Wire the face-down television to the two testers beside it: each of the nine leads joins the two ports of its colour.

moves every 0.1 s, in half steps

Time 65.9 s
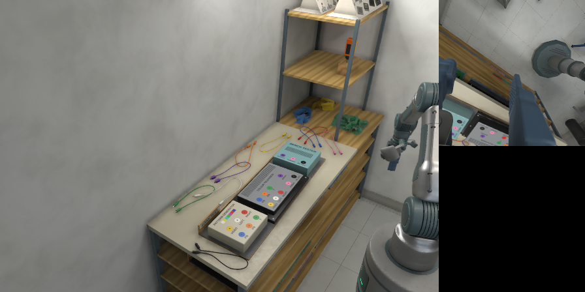C534 R697772599500600499470499405090e678644531

R501498497
E509501
E533505
E566509
E601514
E628518
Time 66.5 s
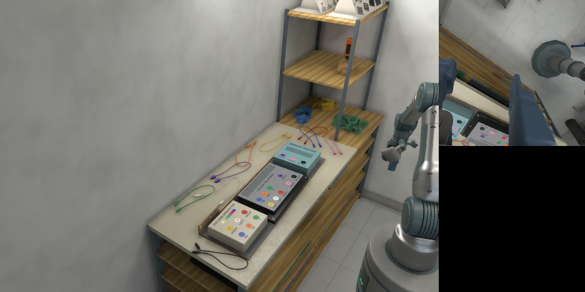C534 R697772599500600499470499405090e678644531

E641520
E640520
E622518
E592513
hold
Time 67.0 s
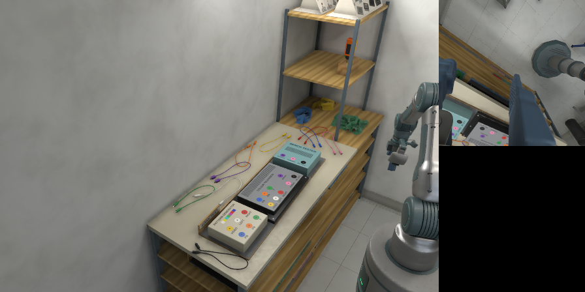C534 R697772599500600499470499405090e678644531

hold
hold
hold
hold
hold
hold
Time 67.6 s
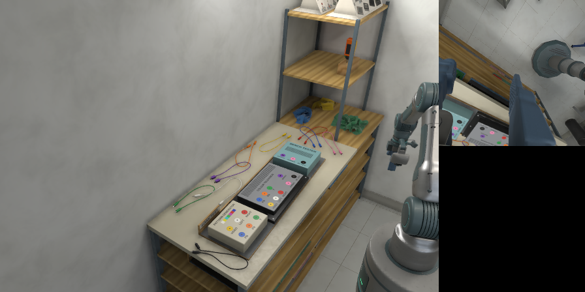C534 R697772599500600499470499405090e678644531

R493470498501504502460
R485440499501512502460
R475400500499524504460
R468378499498536507460
R464360502498546510467
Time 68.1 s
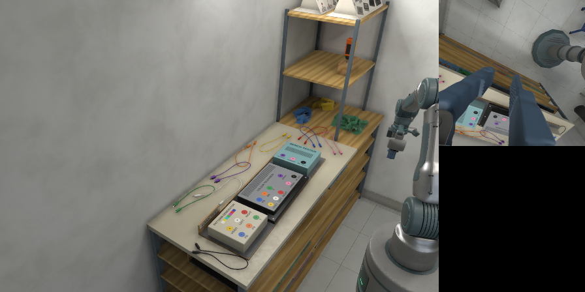C534 R692751599496600499452497412022e675636523

R461356502496552511500
R457356503496554512500
R454356502496552511500
R450356502497552511500
R448358504496554513500
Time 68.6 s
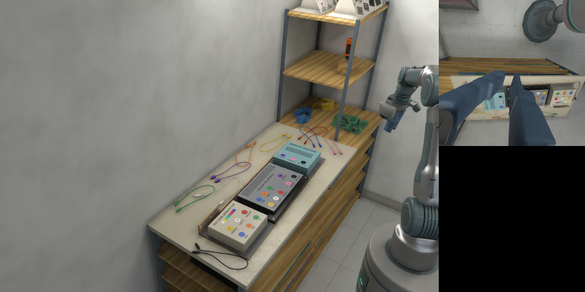C534 R680715601487599500418489444015e670627511

R444360505496554512500
R439362505497552512500
R430366507497552512500
R423372508498554512500
R409384509497554512500
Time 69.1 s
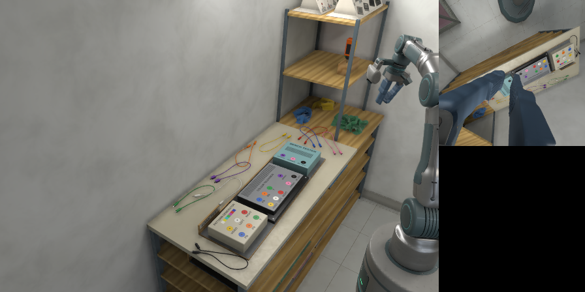C534 R663682603479598506403480487015e665624505

R395400510496554512500
R379424513497552512500
R367448517499552514500
R357472519498552512500
R355488519497552513500
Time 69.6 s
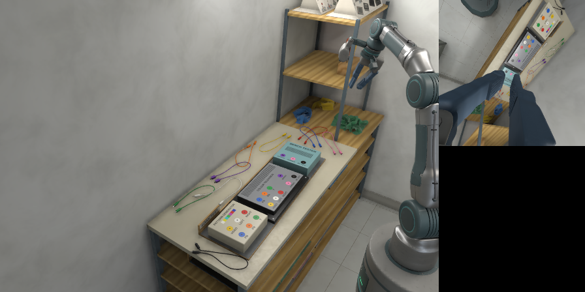C534 R630667607476596513410473533015e656624506

R352500518497548511500
R354506516500542511500
R356512517500530509500
R367516514502518506500
R392518513
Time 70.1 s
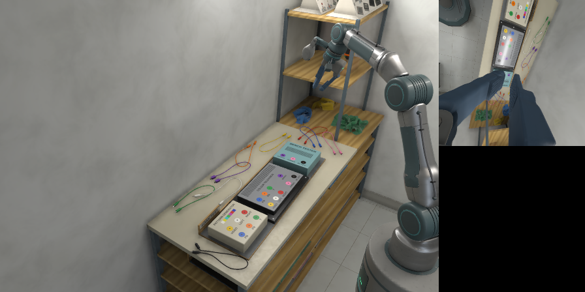C534 R594670612475595519424468557015e643628511

R422514509501502502500
R461506502
hold
R502498496
hold
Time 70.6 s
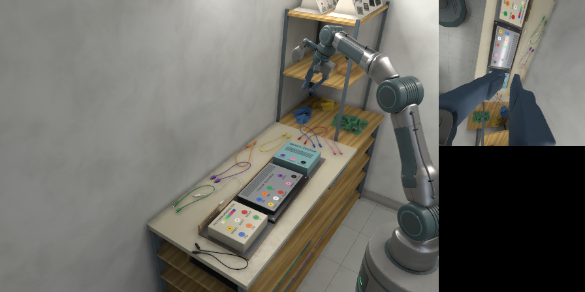C534 R587672613475595519424468557015e638631514

hold
hold
R502496496
R502494493
hold
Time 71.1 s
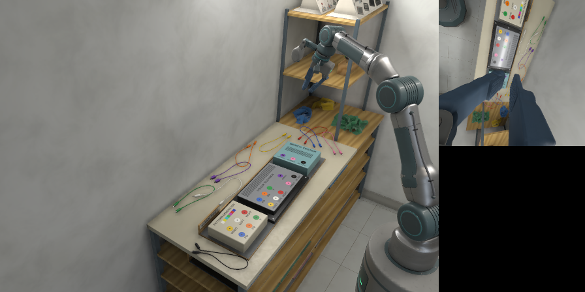C534 R586672613475595519424468557015e638631514

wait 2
E498500
E484500
E461500
E443500
E444500
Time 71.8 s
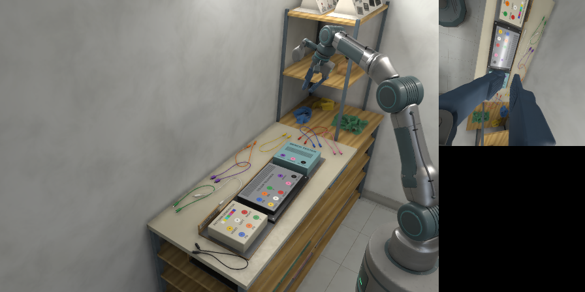C534 R586672613475595519424468557015e638631514

hold
hold
hold
hold
hold
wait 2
